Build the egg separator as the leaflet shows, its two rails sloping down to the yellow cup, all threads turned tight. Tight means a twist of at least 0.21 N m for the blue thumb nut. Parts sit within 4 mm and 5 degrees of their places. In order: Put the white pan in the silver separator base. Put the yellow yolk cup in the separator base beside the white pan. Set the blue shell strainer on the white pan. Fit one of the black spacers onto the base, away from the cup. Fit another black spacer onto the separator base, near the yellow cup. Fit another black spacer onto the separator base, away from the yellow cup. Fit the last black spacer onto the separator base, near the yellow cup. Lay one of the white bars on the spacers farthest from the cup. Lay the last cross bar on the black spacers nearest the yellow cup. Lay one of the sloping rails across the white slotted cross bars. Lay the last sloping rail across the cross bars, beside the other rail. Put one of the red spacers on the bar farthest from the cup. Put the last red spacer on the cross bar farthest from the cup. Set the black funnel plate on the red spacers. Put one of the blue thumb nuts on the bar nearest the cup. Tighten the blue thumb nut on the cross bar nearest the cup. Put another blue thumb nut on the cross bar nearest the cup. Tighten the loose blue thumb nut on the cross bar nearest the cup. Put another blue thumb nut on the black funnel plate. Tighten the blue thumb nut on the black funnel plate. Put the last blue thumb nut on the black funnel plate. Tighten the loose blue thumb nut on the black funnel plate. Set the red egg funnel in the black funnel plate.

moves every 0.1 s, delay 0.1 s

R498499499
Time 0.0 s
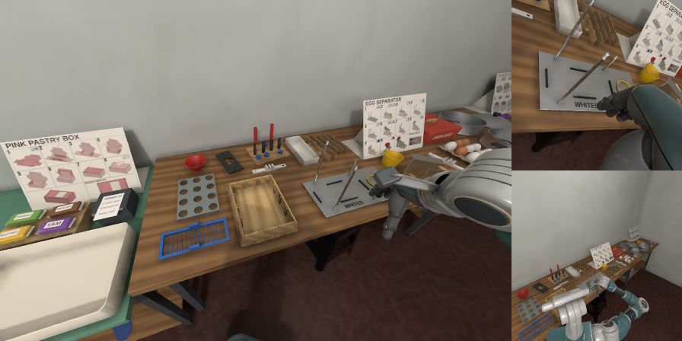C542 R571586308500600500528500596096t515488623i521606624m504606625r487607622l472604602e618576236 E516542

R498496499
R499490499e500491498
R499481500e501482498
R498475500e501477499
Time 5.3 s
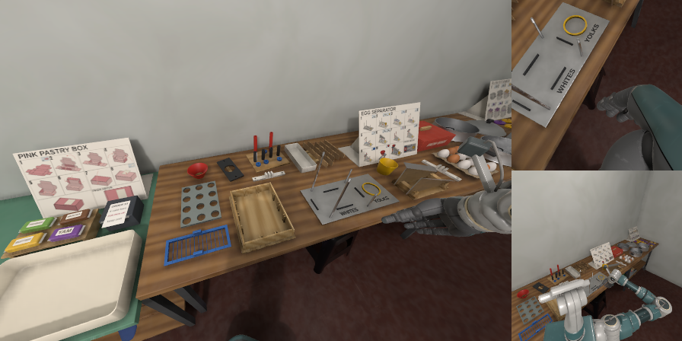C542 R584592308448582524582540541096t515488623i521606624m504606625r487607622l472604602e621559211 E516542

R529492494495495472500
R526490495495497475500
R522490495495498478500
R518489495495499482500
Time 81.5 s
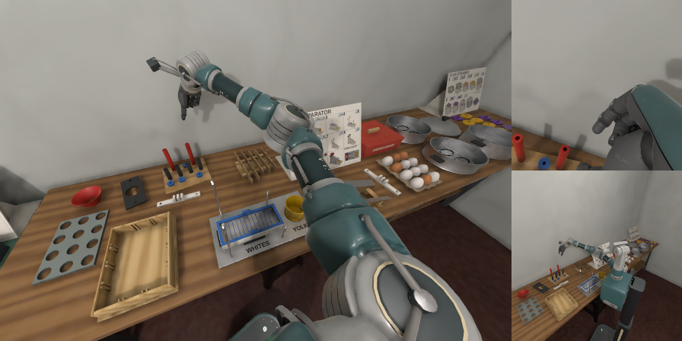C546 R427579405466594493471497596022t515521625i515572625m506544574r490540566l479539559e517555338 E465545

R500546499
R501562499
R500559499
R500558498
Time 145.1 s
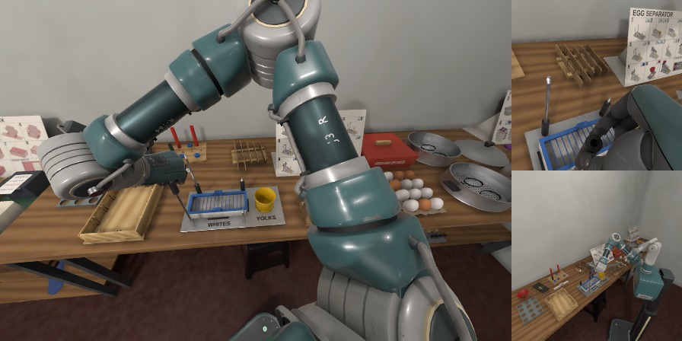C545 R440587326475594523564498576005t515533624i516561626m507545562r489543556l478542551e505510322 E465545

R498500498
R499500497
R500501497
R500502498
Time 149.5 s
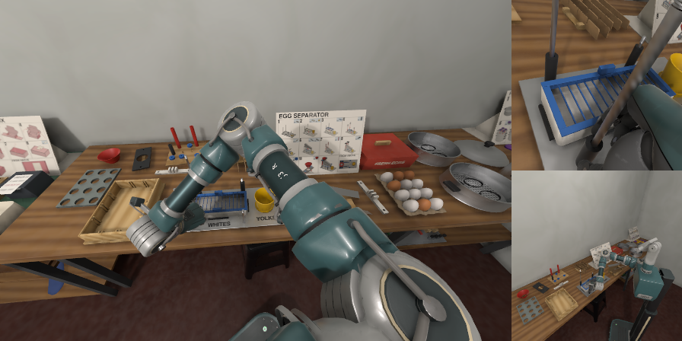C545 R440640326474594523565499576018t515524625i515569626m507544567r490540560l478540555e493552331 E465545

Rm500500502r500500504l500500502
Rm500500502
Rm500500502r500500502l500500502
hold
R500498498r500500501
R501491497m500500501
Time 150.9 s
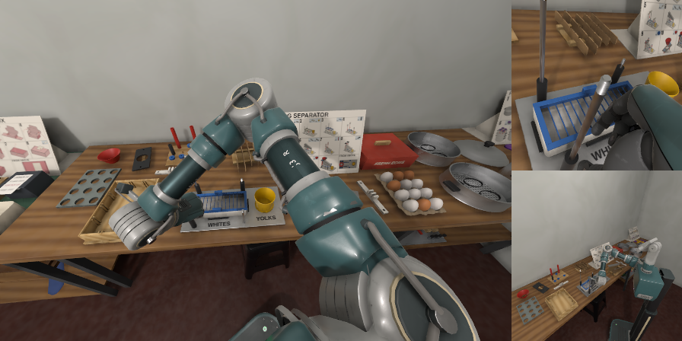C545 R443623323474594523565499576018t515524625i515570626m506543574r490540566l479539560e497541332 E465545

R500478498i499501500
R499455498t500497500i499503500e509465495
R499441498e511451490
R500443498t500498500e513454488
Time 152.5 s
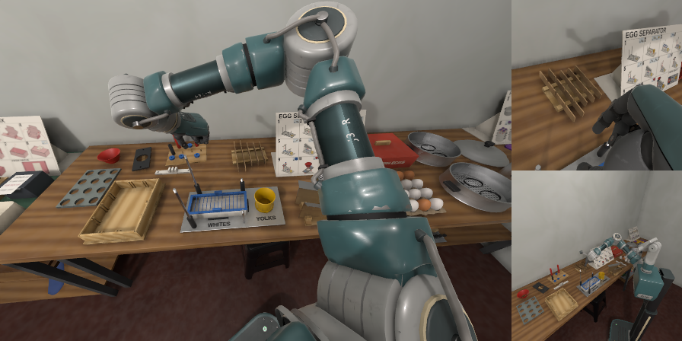C545 R450579361479594526573498568022t515521625i515573626m506543574r490540566l479539560e522516329 E465545

R511500553501506500500
R511499553501506500500
R511499552501505500500
R511499552501505500500
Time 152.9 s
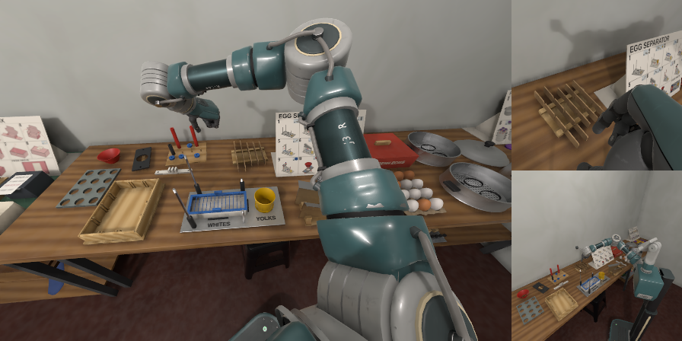C545 R454579383481594527579498562022t515521625i515573626m506543574r490540566l479539560e522521331 E465545

R511499552501505500500
R510498552501505500500
R510498552501505501500
R509499548502505500500
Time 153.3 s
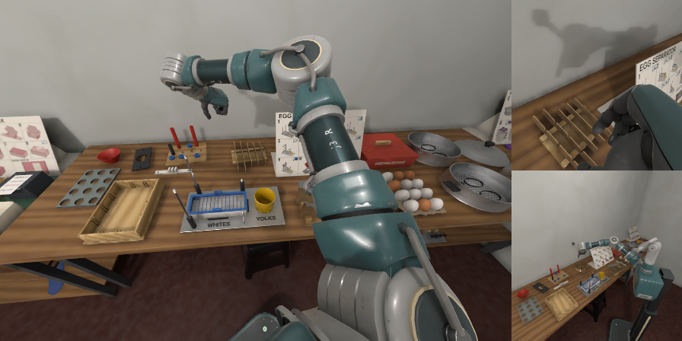C546 R459579405483594528583498556022t515521625i515573626m506543574r490540566l479539560e517526333 E465545

R506499531502503500500
hold
hold
hold
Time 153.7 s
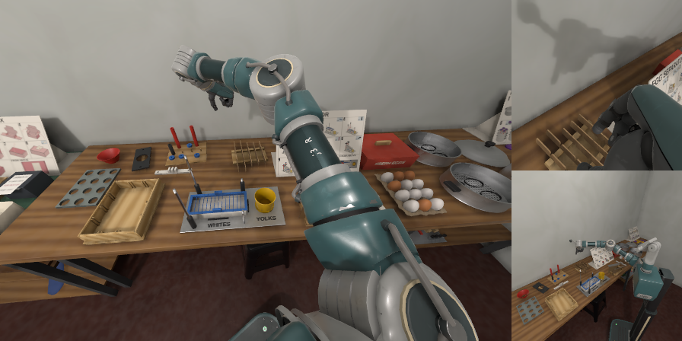C546 R462579419485594530585497552022t515521625i515573626m506543574r490540566l479539560e510532333 E465545

hold
hold
hold
hold
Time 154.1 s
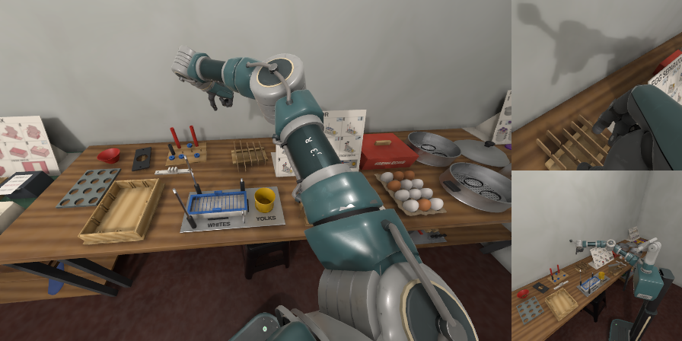C546 R462579419485594530585497552022t515521625i515573626m506543574r490540566l479539560e509532333 E465545

R499499497
hold
hold
R500500498 B502502500
B507507500
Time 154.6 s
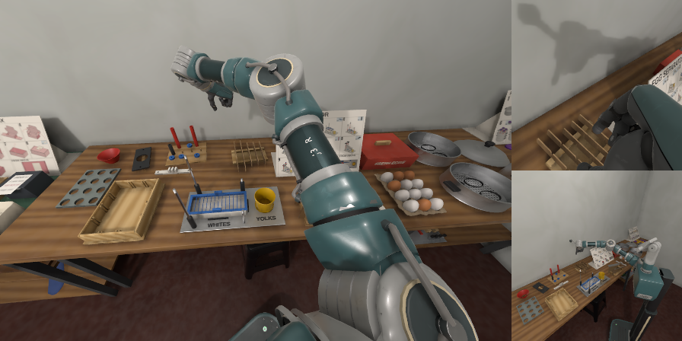C546 R462579419484594530585497552022t515521625i515573626m506543574r490540566l479539560e509532333 E465545

B515515500
B524523500
B532531500
B538538500
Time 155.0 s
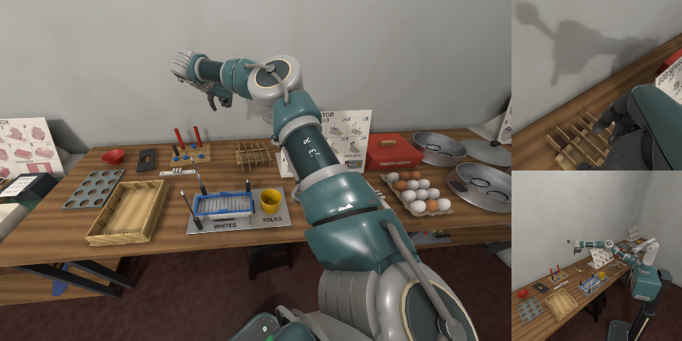C545 R461579419484594530585497552022t515521625i515573626m506543574r490540566l479539560e509532333 E465545

B543543500
B547546500
B549548499
B550550499
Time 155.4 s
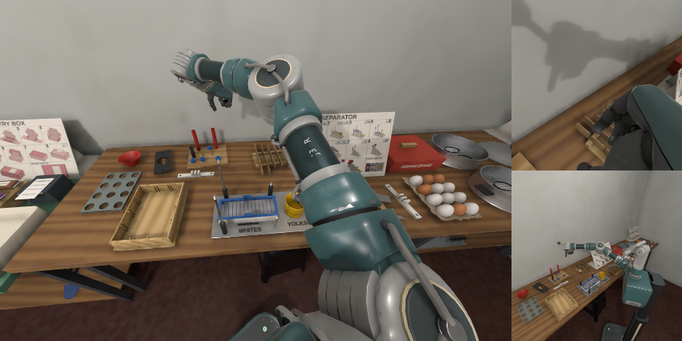C545 R461579419485594530585497553022t515521625i515573626m506543574r490540566l479539560e512532333 E465545

B549549499
B548547500
B544543500
B539539500
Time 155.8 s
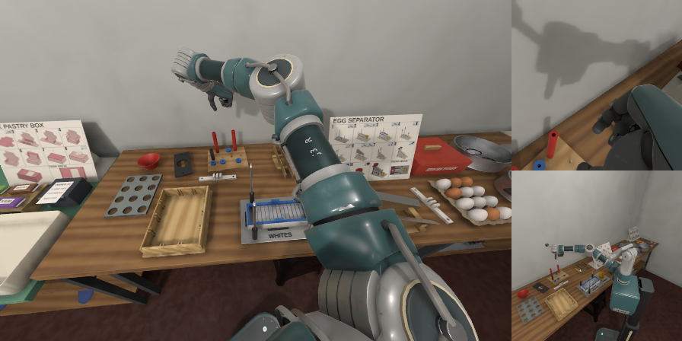C546 R462579419485594530585497552022t515521625i515573626m506543574r490540566l479539560e513532333 E465545

B533533500
B526526500
B518518500
B510510500
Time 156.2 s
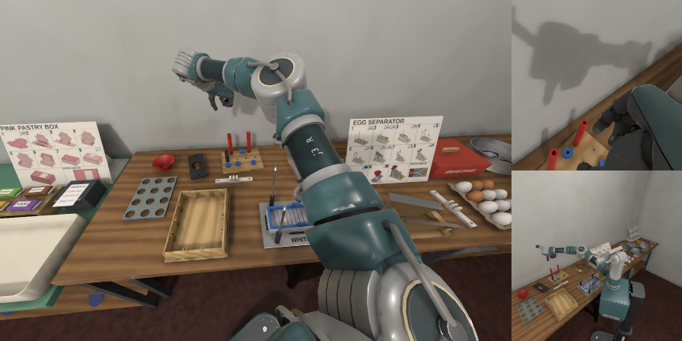C546 R462579419485594530585497552022t515521625i515573626m506543574r490540566l479539560e512531333 E465545

hold
hold
hold
hold
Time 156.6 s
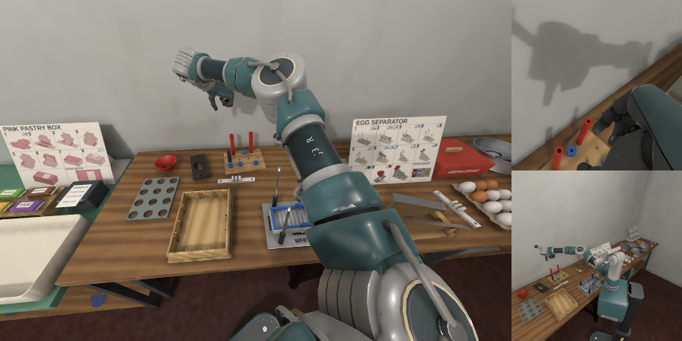C546 R462579419484594531585497552022t515521625i515573626m506543574r490540566l479539560e510531333 E465545

hold
hold
hold
hold
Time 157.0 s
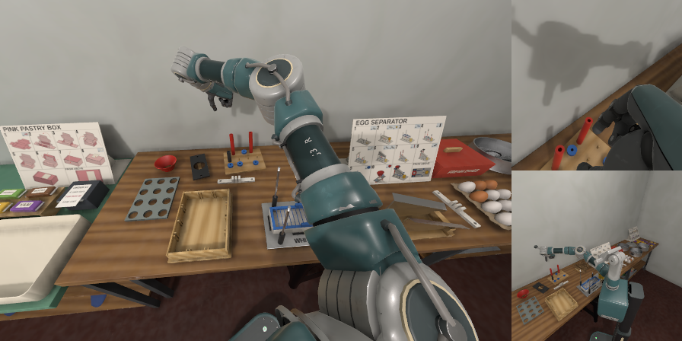C546 R461579419485594530585497552022t515521625i515573626m506543574r490540566l479539560e509532333 E465545

hold
hold
R500522498
R500546498
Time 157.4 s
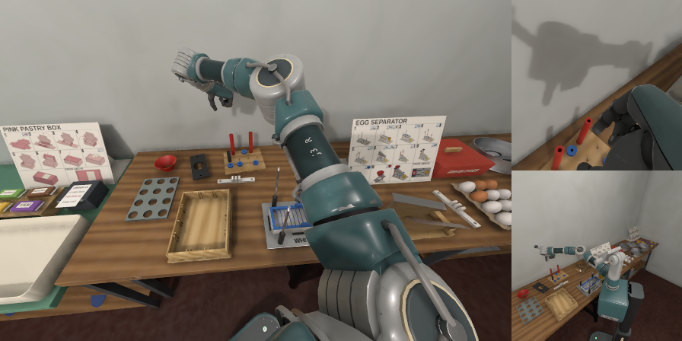C546 R462579419484594531585497552022t515521625i515573626m506543574r490540566l479539560e509532333 E465545

R501561499
R501559499
R500558498
R500556497
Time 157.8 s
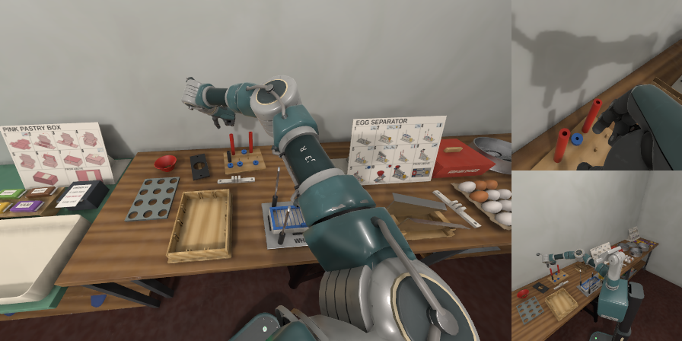C546 R462603419484594530585497552022t515521625i515573626m506543574r490540566l479539560e510541335 E465545

R500549498
R501541498
R501533498
R501526498
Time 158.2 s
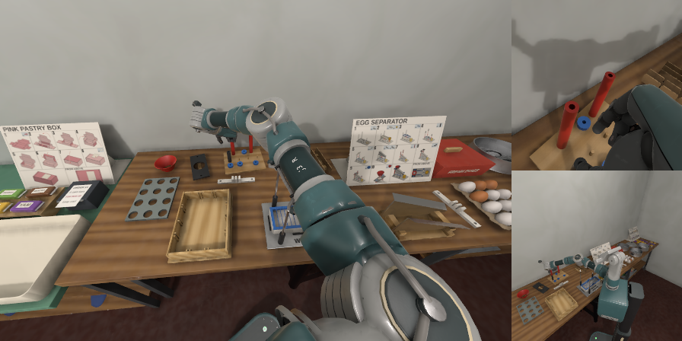C546 R462623418484594530585497552022t515521625i515573626m506543574r490540566l479539560e507552336 E465545

R500514498
hold
hold
hold
hold
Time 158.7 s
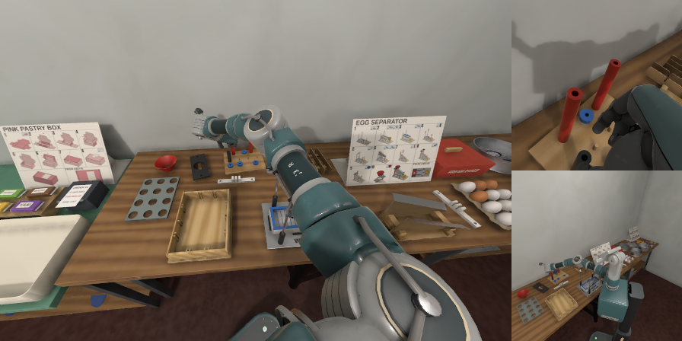C546 R462628418484594530585497552022t515521625i515573626m506543574r490540566l479539560e506556336 E465545

hold
hold
R501498498
hold
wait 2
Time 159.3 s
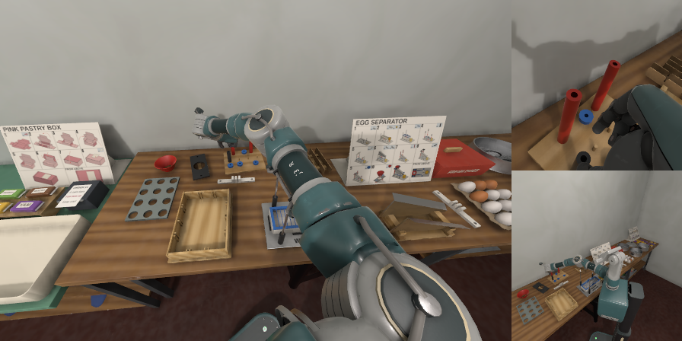C546 R462628419484594530585498552022t515521625i515573626m506543574r490540566l479539560e506556336 E465545

R499509498
R499519498
R499523498
R500518498501501500500
R500513498
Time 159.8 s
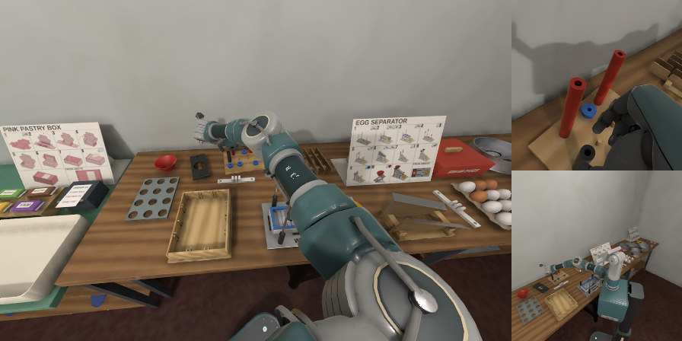C546 R462634418484594530585498552022t515521625i515573626m506543574r490540566l479539560e504560335 E465545

R500512498
R500510498
R501510498
R501505498
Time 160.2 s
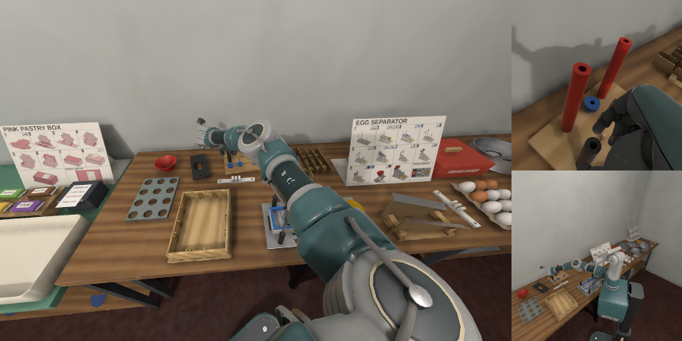C546 R462640419484594531586497552022t515521625i515573626m506543574r490540566l479539560e502564334 E465545

R500501498
hold
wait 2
Rt500506500i500493500
hold
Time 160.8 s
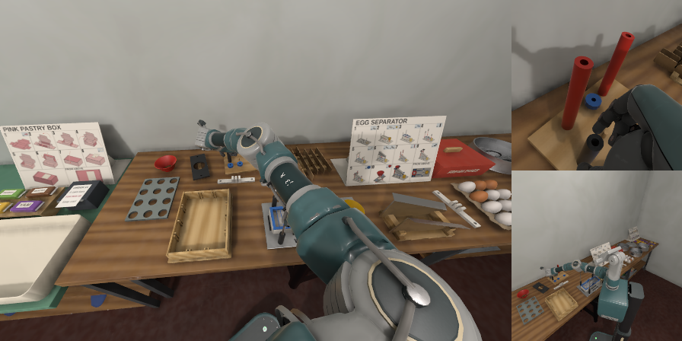C546 R462641419484594531586497552022t515521625i515573626m506543574r490540566l479539560e502566334 E465545

Rt500506500i500492500
Rt500505500i501492500
Rt500505500i501492500
Rt500505500i501492500
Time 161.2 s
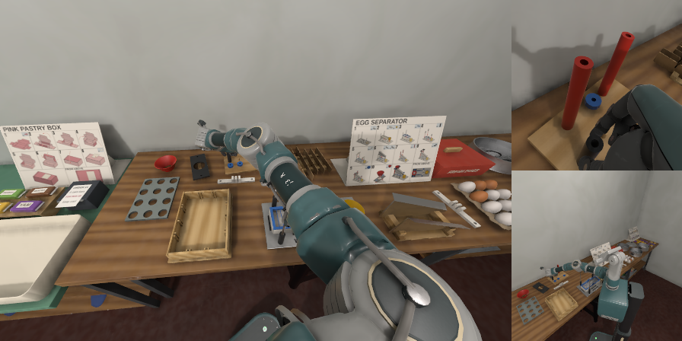C546 R462641419484594531586497552009t515529625i515562626m506543574r490540566l479539560e502566334 E465545

Rt500501500i500496499
Rt501507498i502491497m500500499r500500499l500500499
Rt501514495i502485494m500500497r500500497l500500497
Rt502519493i503483493l501500497
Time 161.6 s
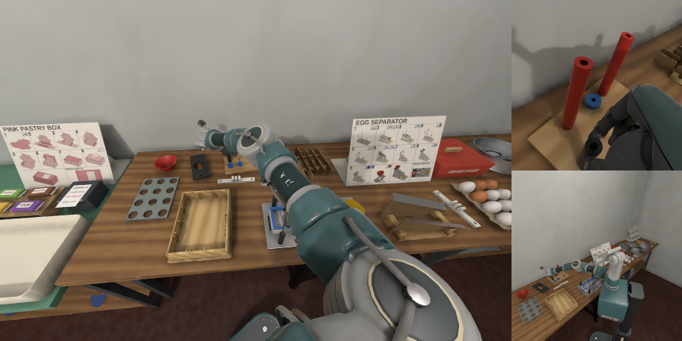C546 R462641419484594531586497552006t515529625i516559626m506544574r490540566l479539559e502566334 E465545

Rt502519494m500500497r500500497
Rt502519494i503483493m500500497r500500497l501501497
Ri503482493m500500497
Rm500500497r500500497l500500498
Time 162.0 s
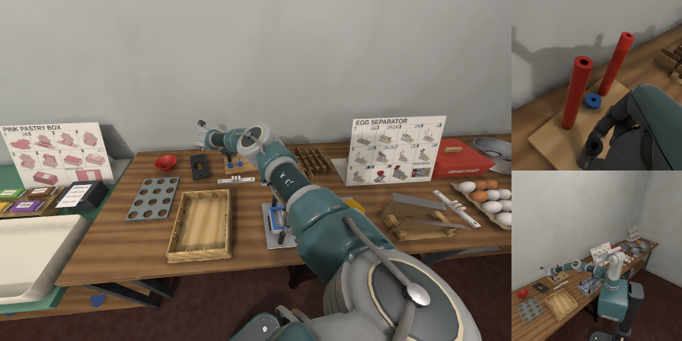C546 R462641419484594531586497552005t515531624i516558626m506544570r490540561l479540555e502566334 E465545

Rm500500497r500500497l500500498
R500497498
R501488498m500500497r500501498l500501498
R500477496
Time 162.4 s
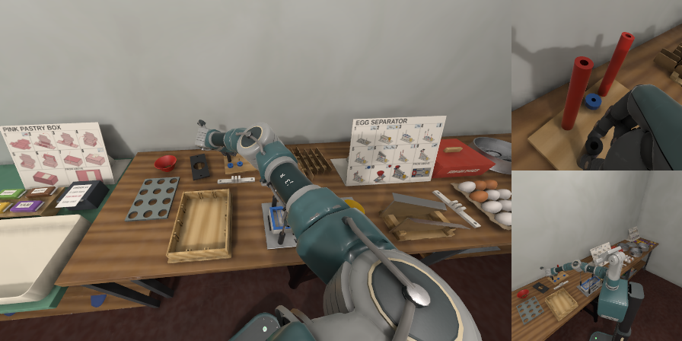C546 R462641419484594531586497552005t515531624i517558626m506544567r490540558l479540553e502566334 E465545

R498464492t503518495m500500497r500501498l500501499
R494457484
R488458474500499500500
R484464464m500501499r499502499l500501499
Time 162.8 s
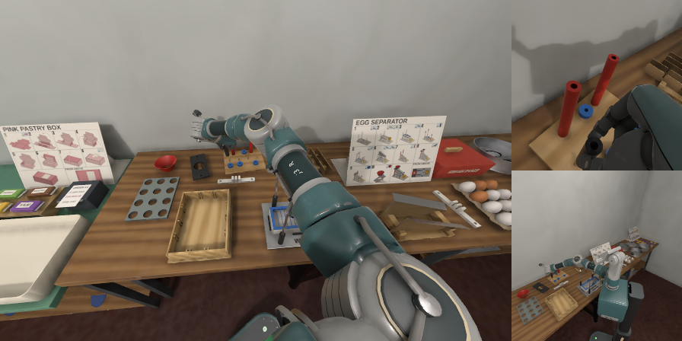C546 R460626415484594531585497552005t515531624i517558626m506544563r490541557l478541551e506556336 E465545

R481468460
R480468459499499500500e500473497
R480468459
R480468459
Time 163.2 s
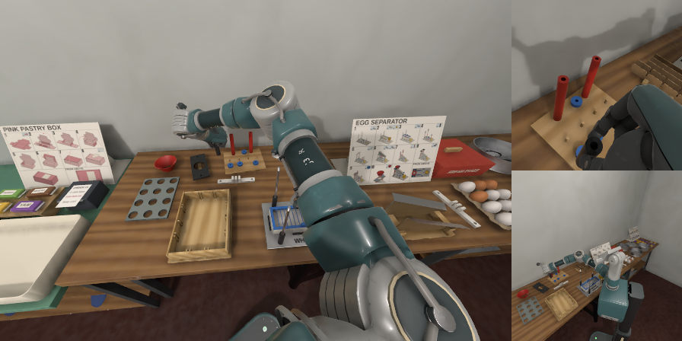C546 R453614400484594531585497553006t515531624i517558626m506545563r490543556l478542551e510544336 E465545

R480468459500499500500
R480468459
R481468459
R480468459
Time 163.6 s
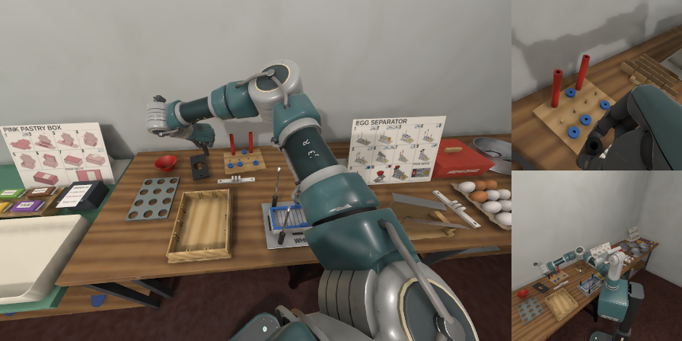C546 R446601384483594531584497554006t515531624i517558626m506545563r490543556l478542551e509534334 E465545

R480468459499499500500
R480468459
R481468459
R480468459500499499500
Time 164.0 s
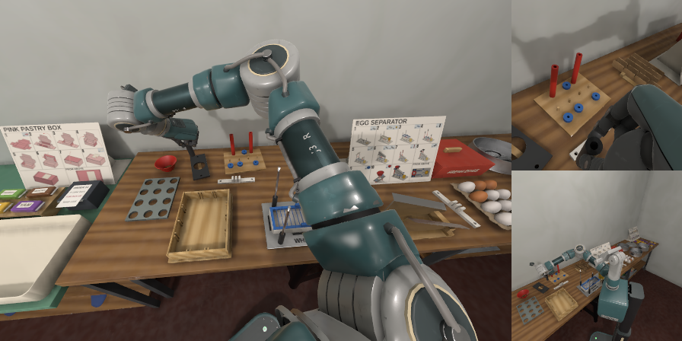C545 R438588368483594530584498555006t515531624i517558626m506545563r490543556l478542551e505526330 E465545

R480468459e482476481
R480468459500499500500t503519494i502483494e481472477
R481467459e483475477
R482470462499499500500
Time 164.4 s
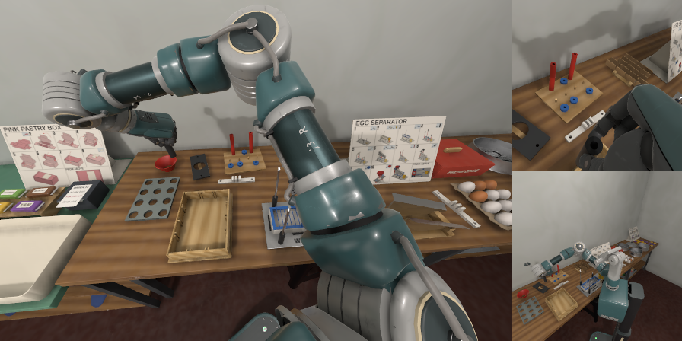C545 R430575352483594530583497556006t515531624i516559626m506545563r490543556l478542551e499516323 E465545

R488480476
R495492490
R500500499500500500500
hold
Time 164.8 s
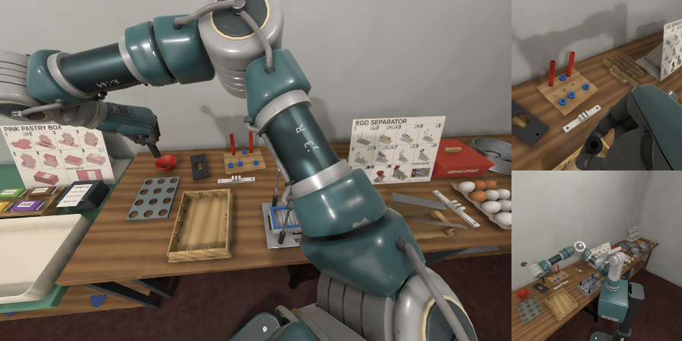C545 R426568345483594530583497556006t516531624i516559626m507545563r490543556l478542551e495512318 E465545

hold
hold
hold
R500499498 B496497499
B490492496
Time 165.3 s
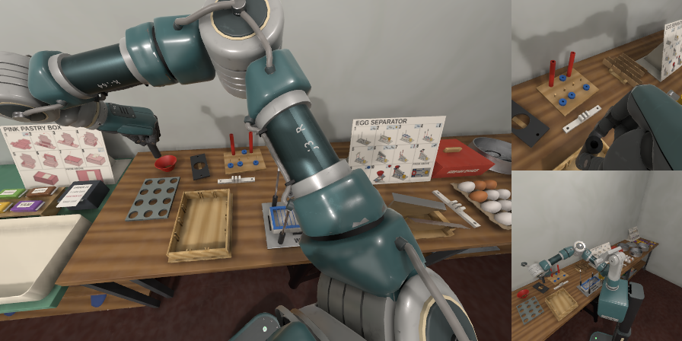C545 R426568345483594530582497556006t516531624i516559626m507545563r490543556l478542551e495512318 E465545

B482486492
B474480489
B467475486
B461470484
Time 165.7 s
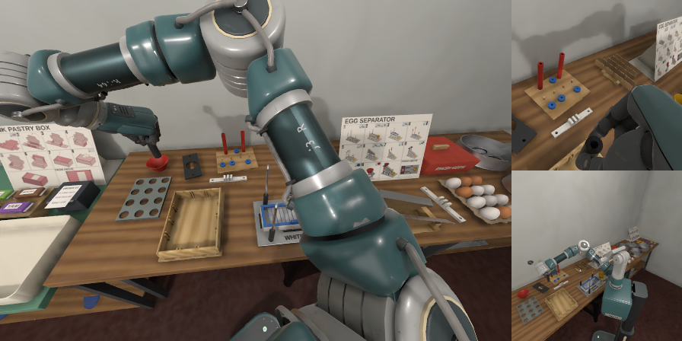C546 R427568344483594530583497556006t516531624i516559626m507545563r490543556l478542551e493511318 E465545

B455466481
B450462480
B446459478
Rt501518494i503481493 B444457477
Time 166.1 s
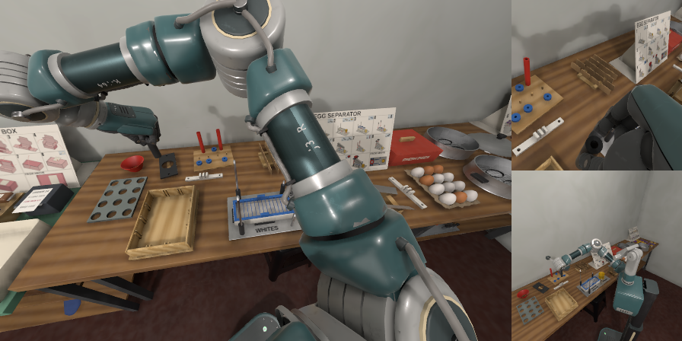C545 R427568344483594530583497556006t516531624i516559626m507545563r490543556l478542551e491511319 E465545

B441456476
B440455475
B440455475
B441456476
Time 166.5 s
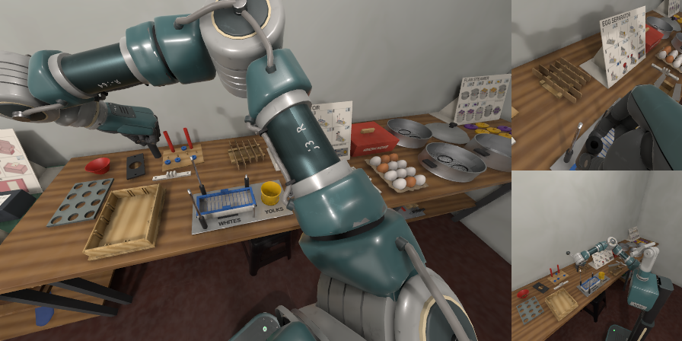C545 R427568345483594530583497556006t516531624i516559626m507545563r490543556l478542551e490512319 E465545

B443457477
B446459478
B451463479
B456467481
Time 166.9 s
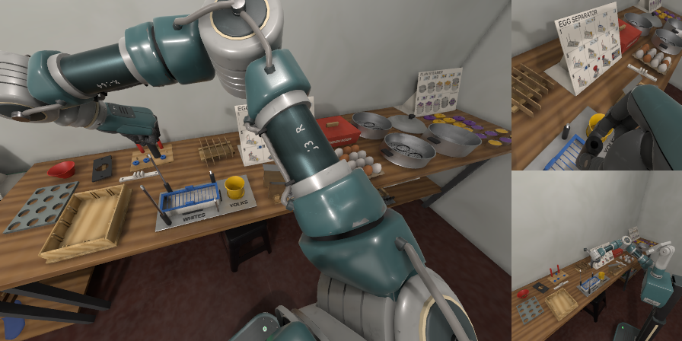C545 R426568345483594530583497556006t516531624i516559626m507545563r490543556l478542551e490512319 E465545

B461471484
B467475487
B474480489
B482485492
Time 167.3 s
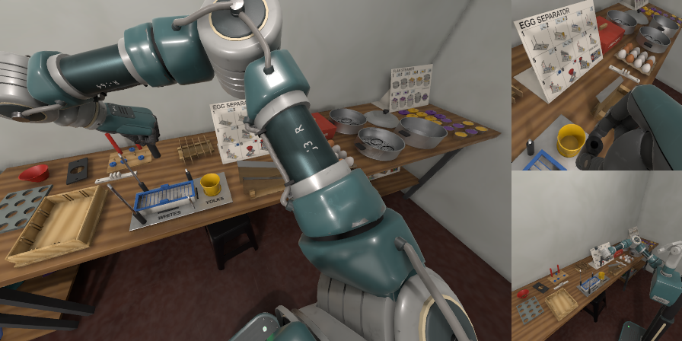C545 R426568345483594530582497556006t516531624i516559626m507545563r490543556l478542551e491512318 E465545

B490491495
hold
hold
hold
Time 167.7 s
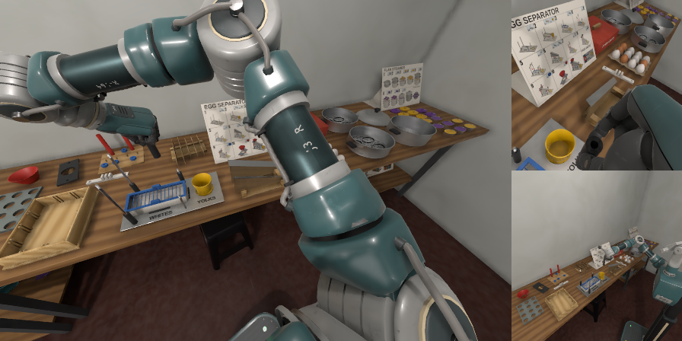C545 R426568345483594530582497556006t516531624i516559626m507545563r490543556l478542551e493512318 E465545

hold
hold
hold
hold
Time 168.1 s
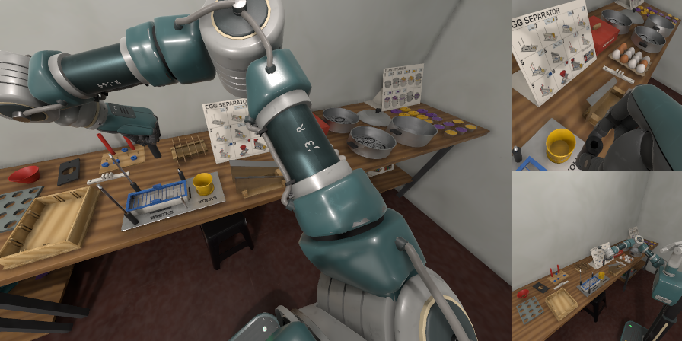C545 R426568345483594530582497556006t516531624i516559626m507545563r490543556l478542551e495512318 E465545

hold
Rt500518494
hold
R500501498
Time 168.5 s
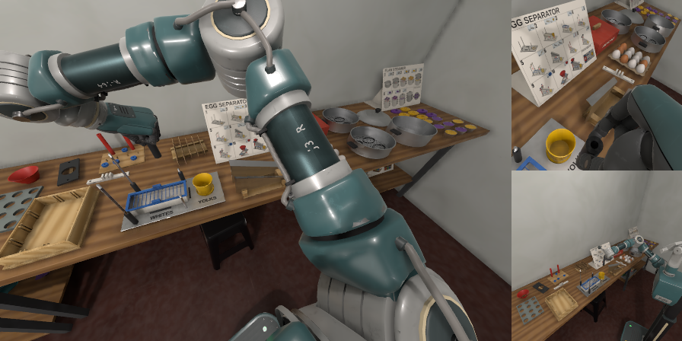C545 R426568345483594530583497556005t515531624i516559626m507545563r490543556l478542551e495512318 E465545

R502516500
R503536502
R504550503
R504552503
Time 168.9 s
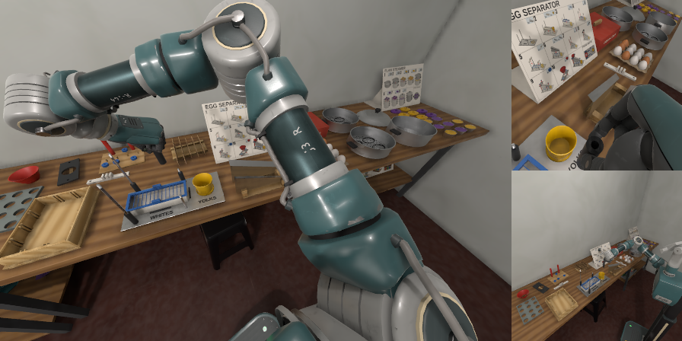C545 R427577346483594530583497556005t514531624i516559626m507545563r490543556l478542551e494515320 E465545

R505550502
R505547502499499501500
R504541501
R503533501
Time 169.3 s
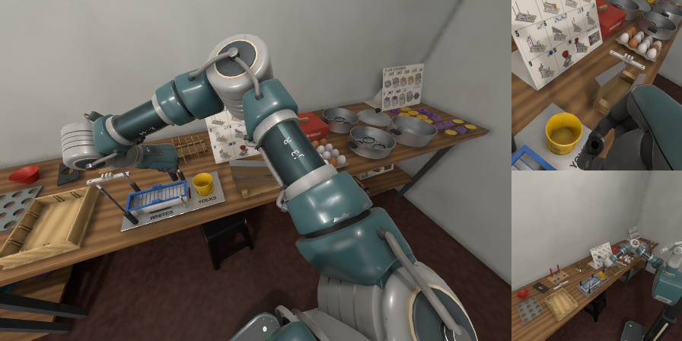C545 R429598347482594528582499557005t514531624i516559626m507545563r490543556l478542551e493524324 E465545

R501525500t503517495
R500520499
R500515499
R501512499
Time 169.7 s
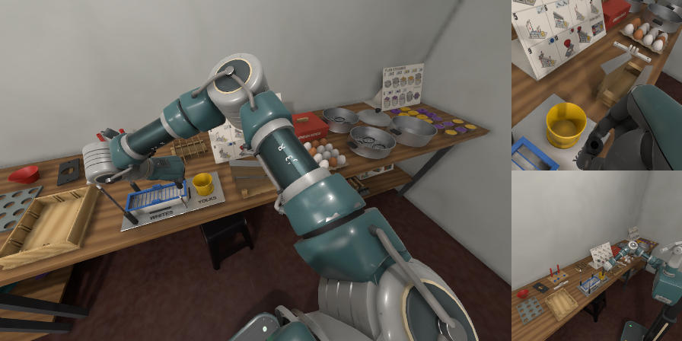C545 R430608347482594528582499557006t515531624i516559626m507545563r490543556l478542551e492530326 E465545

R500510499
R500510498
R499507498
hold
